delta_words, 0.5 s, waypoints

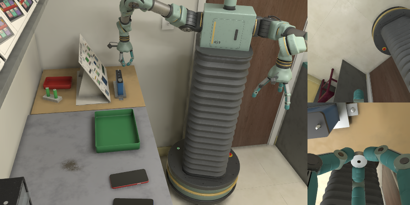R -150 808 1677, 0 100 -1, 45 0 89, 16, tips 0 -15 146, 14 8 146, -15 8 146. L 548 670 1106, 0 100 0, -99 0 15, 142, tips 0 82 147, 71 -41 147, -71 -41 147. Base. Camera 929, 2 54 84, 100 -3 0

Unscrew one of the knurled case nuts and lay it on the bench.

R right 33 down 63 away 45 cw 22 close 15t500506497i493496496m508496497 L right 0 tipaway 0 B500500500
